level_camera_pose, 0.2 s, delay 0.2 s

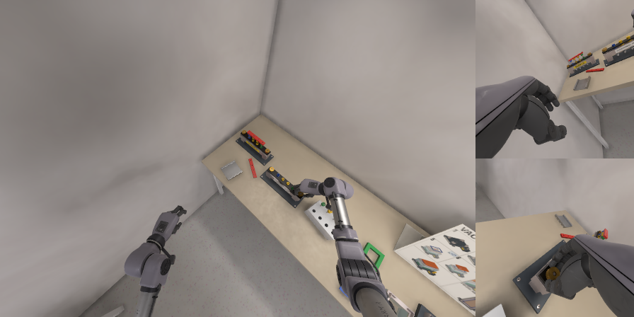R 350 862 238, 1 100 -1, -89 1 46, 25, tips 15 29 124, 22 67 125, 5 70 125, -11 40 66, -27 38 59. L -255 760 100, 9 94 33, -24 34 -91, 38, tips 15 -20 125, 23 -73 125, 5 -73 125, -11 -40 66, -27 -37 59. Base. Head 0 62. Camera 968, 0 88 47, 100 0 0
R587715309501600499411501546025t500500500i500500500m500500500r500500500l500500500 L436690275509594533476534409038t500500500i500500500m500500500r500500500l500500500 B500500500 E500500

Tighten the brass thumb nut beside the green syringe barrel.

R587716309500600499476501597004t503526490i499485496m500486494r500500496l500500497 Lm500499500
